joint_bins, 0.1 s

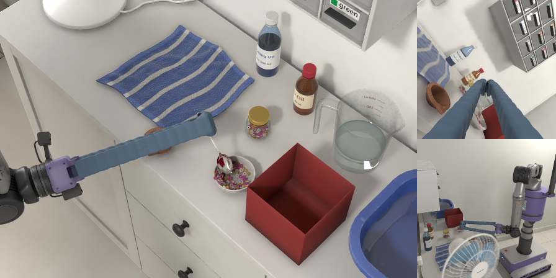R joints -38 80 100 -114 94 130, 873 191 107, 88 -46 8, -35 -54 76, 0. Torso joints 237. Camera 293 -381 1191, 42 40 -81, 68 -74 -1

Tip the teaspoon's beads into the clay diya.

128 129 127 128 128 128 0 128
